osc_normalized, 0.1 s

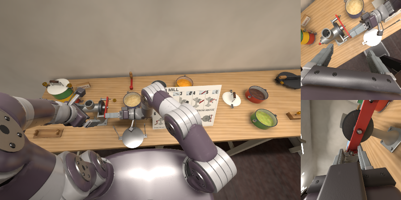R 388 225 172, 0 100 0, 48 0 -88, 40. L 303 259 341, 42 -12 -90, -65 -73 -20, 94. Base. Head -3 56. Camera 16 -1 864, 56 -3 -83, -5 -100 0

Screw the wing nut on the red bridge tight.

[-0.003, -0.001, 0.001, 0.000, 0.000, 0.000, -0.06, -0.003, -0.001, 0.001, 0.000, 0.000, 0.000, -1.00, 0.000, 0.000, 0.000, 0.000, 0.000]
